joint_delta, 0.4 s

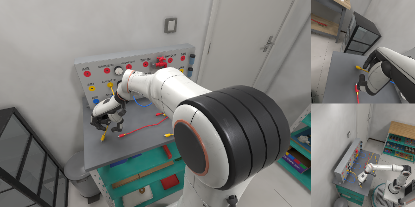R joints -1 -1 116 25 61 -95, 528 139 55, -3 2 -100, 52 85 0, 11, tips 24 43 155, 25 90 157, 9 62 105, -14 57 94, -30 55 85. Torso joints 357. Base. Head -23 38. Camera 20 122 586, 72 -31 -62, -40 -92 0

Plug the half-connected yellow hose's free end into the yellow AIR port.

R504512496501511484499t500500500i500499500m500500500r500500500l500500500 B500500500
